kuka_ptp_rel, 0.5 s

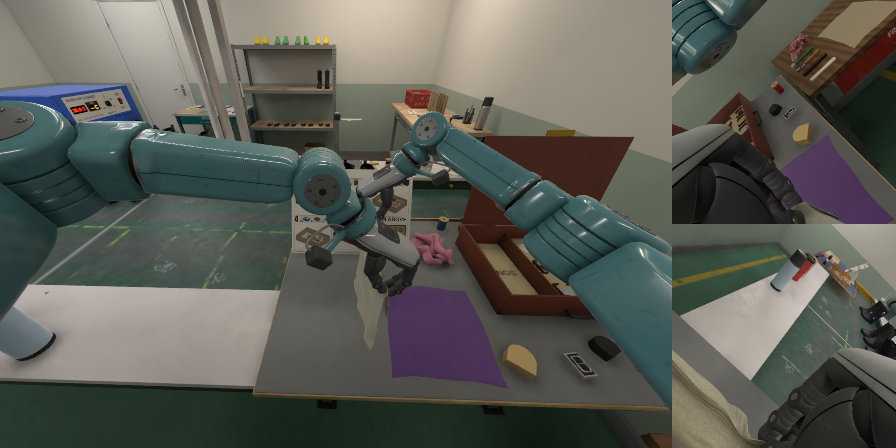R joints 89 18 -66 54 102 -83 -54, 573 -84 260, 0 0 -100, 3 100 0, 0, tips 15 35 124, 23 46 124, 4 47 125. L joints 112 15 -101 103 109 -44 -7, 372 -84 261, 1 0 -100, 0 100 0, 0, tips 15 -42 122, 20 -55 125, 4 -54 124. Torso joints 382. Base. Head 0 37. Camera 131 1 581, 80 0 -60, 0 -100 0

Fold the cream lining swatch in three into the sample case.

R: PTP_REL {A1 0.10, A2 -0.19, A3 -0.01, A4 -0.27, A5 -0.03, A6 -0.05, A7 -0.05}
L: PTP_REL {A1 0.00, A2 0.16, A3 0.00, A4 0.13, A5 -0.01, A6 0.03, A7 -0.03}
L: GRIP(0.5)
SET_base({forward 28.9, left -127.2, turn_left 2.56})
